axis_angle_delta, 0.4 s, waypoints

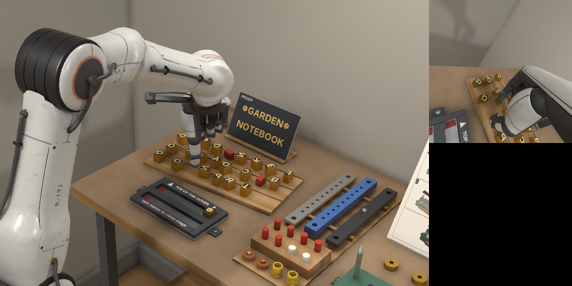R 646 160 69, 1 0 -100, 75 66 1, 21, tips 21 37 176, 22 96 178, 9 62 105, -14 57 94, -30 56 84. Base. Camera -347 -662 870, 68 52 -52, 62 -78 3

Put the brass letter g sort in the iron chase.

position: 6.8 8.4 -0.6; rotation: 0.05 -0.01 1.00 24.7; gripper: 2.1; thumb: -0.1 0.0 0.0; index: -0.1 0.0 -0.1; middle: 0.0 0.0 0.1; ring: 0.0 0.0 0.0; little: 0.0 0.0 0.0
base: 0.0 0.0 0.0
